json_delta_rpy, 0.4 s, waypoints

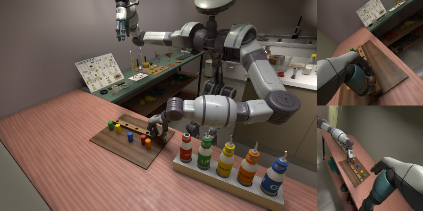R 538 -363 516, 0 0 -100, 74 68 0, 119, tips 21 -14 152, 30 130 154, 6 130 155. L 684 114 53, 1 1 -100, -23 97 0, 26, tips 21 -35 153, 34 -81 155, 9 -80 154. Base. Camera 1130 661 677, -55 -66 -52, -75 66 -4

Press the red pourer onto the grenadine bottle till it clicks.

{"right": {"position": {"x": 0.2, "y": -0.3, "z": -0.1}, "thumb": {"thumb_x": 0.0, "thumb_y": 0.1, "thumb_z": 0.0}, "index": {"index_x": 0.0, "index_y": -0.1, "index_z": 0.0}}, "left": {"position": {"x": -0.1, "y": 8.3, "z": 51.1}, "rotation": {"roll": 0.0, "pitch": 0.0, "yaw": 1.0}, "grip": 0.09, "thumb": {"thumb_x": 1.8, "thumb_y": -11.4, "thumb_z": -2.5}, "index": {"index_x": -1.0, "index_y": 6.8, "index_z": -2.3}, "middle": {"middle_x": -0.2, "middle_y": 4.2, "middle_z": -1.4}}, "base": {"forward": 0.1, "left": 0.0, "turn_left": 0.0}}
